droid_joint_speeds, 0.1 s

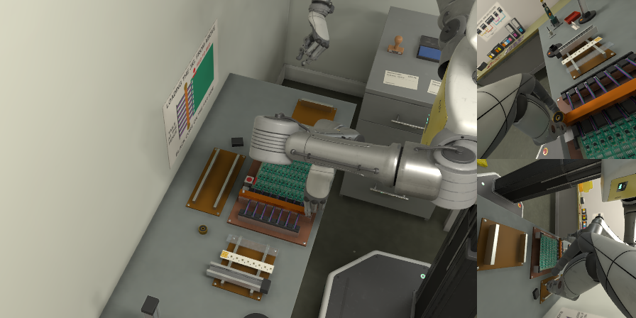R joints 31 87 -45 97 142 -68 -147, 513 -426 211, 48 43 -76, -67 74 0, 3, tips 16 37 135, 17 65 136, 7 47 80, -11 43 71. L joints 85 12 -115 117 87 -86 -143, 375 42 67, -1 0 -100, 7 -100 0, 8, tips 16 -35 133, 16 -69 136, 7 -48 68, -11 -47 60. Torso joints 821. Base. Camera 318 1043 1465, 17 -62 -77, -96 -28 1

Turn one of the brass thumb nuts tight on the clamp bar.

[0.01, -0.02, 0.00, -0.02, -0.01, -0.01, 0.01, 0.97, 0.000, 0.000, 0.000, 0.000, 0.000, 0.000, 0.000, 0.000, 0.000, 0.000, 0.000, 0.000, 0.13, -0.12, -0.31, 0.30, -0.62, -0.04, -0.53, 1.00, 0.000, 0.000, 0.000, 0.000, -0.001, -0.010, 0.000, 0.000, 0.000, 0.000, 0.000, 0.000, 0.000, 0.000, 0.000, 0.00]
